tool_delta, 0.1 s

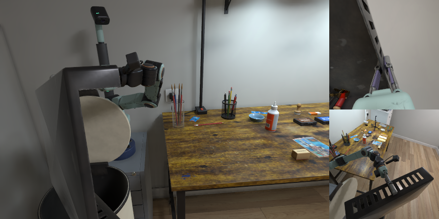R -201 70 347, -76 -9 -65, -10 -96 24, 3. Camera 458, -2 36 93, 100 4 0

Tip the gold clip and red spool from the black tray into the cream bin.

R505482477480495494498
